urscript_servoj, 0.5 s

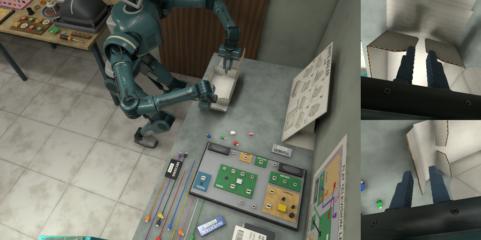R joints 82 59 -76 91 107 -84 32, 490 -260 849, 0 42 -91, 0 91 42, 26. L joints 84 24 -86 83 90 -85 -32, 501 57 788, -4 -14 -99, 100 -2 -3, 19. Torso joints 246. Base. Camera 705 -1056 1876, -25 52 -81, 94 33 -7
servoj([1.4324, 1.0293, -1.3273, 1.5889, 1.8690, -1.4657, 0.5530]) # right
rq_move(195) # right
servoj([1.4633, 0.4116, -1.5010, 1.4540, 1.5753, -1.4820, -0.5513]) # left
rq_move(211) # left
set_torso([0.246])
set_base([0.000, 0.000, 0.0000])

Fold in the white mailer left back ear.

servoj([1.2323, 1.1157, -1.3063, 1.4133, 2.0460, -1.3472, 0.2026]) # right
servoj([1.4504, 0.4065, -1.5097, 1.4389, 1.5675, -1.4719, -0.5600]) # left
rq_move(208) # left
